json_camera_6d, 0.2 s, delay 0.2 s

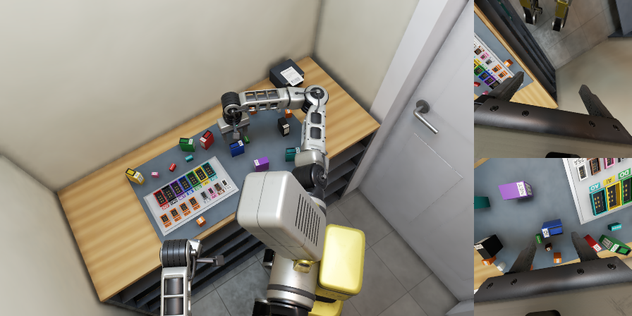R -7 -84 1356, 6 48 87, -92 36 -13, 70. L -120 310 949, 6 48 88, -24 86 -45, 110. Base. Camera 1301, -6 -48 -88
{"right": {"position": [-0.007, -0.084, 1.356], "rotation": [0.379, 0.798, -0.468, -0.923, 0.362, -0.131], "gripper": 0.070}, "left": {"position": [-0.120, 0.310, 0.949], "rotation": [0.970, 0.178, -0.168, -0.236, 0.862, -0.450], "gripper": 0.110}, "base": [0.000, 0.000, 0.000]}

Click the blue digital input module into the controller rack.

{"right": {"position": [-0.005, -0.070, 1.395], "rotation": [0.363, 0.807, -0.466, -0.930, 0.348, -0.121], "gripper": 0.070}, "left": {"position": [-0.120, 0.310, 0.949], "rotation": [0.970, 0.177, -0.168, -0.236, 0.861, -0.450], "gripper": 0.110}, "base": [0.000, 0.000, 0.000]}
